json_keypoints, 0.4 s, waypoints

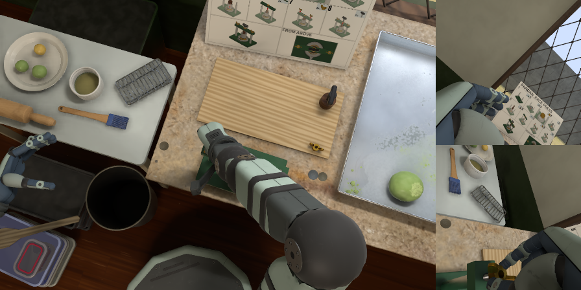R 445 -245 187, -5 -2 -100, 99 12 -6, 6, tips 13 27 104, 13 53 105, 5 38 53, -8 36 47. L 482 60 349, -13 -99 5, -98 14 12, 81, tips 13 10 103, 18 -89 104, 3 -89 105, -11 -90 102. Base. Camera 249 -194 1093, 21 -7 -98, -32 -95 0
{"right": {"points": [451.2, -242.5, 306.3, 432.0, -247.0, 187.3, 457.4, -243.9, 185.8], "thumb": [13.2, 27.0, 104.2], "index": [12.8, 52.6, 105.2], "middle": [5.5, 37.8, 52.9], "ring": [-8.2, 35.7, 47.2]}, "left": {"points": [498.3, 178.6, 343.6, 432.8, 66.8, 355.6, 531.7, 52.8, 343.3], "thumb": [12.6, 10.3, 103.3], "index": [17.8, -89.0, 104.3], "middle": [3.3, -89.5, 105.3], "ring": [-10.6, -90.1, 102.1]}, "base": [0.0, 0.0, 0.000]}

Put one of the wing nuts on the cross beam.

{"right": {"points": [451.6, -242.1, 299.2, 435.2, -246.2, 180.0, 455.0, -243.8, 178.8], "thumb": [14.5, 40.6, 99.7], "index": [15.6, 38.6, 100.6], "middle": [5.5, 37.8, 52.8], "ring": [-8.2, 35.7, 47.1]}, "left": {"points": [498.2, 178.6, 343.7, 432.6, 66.9, 355.6, 531.5, 52.8, 343.4]}}
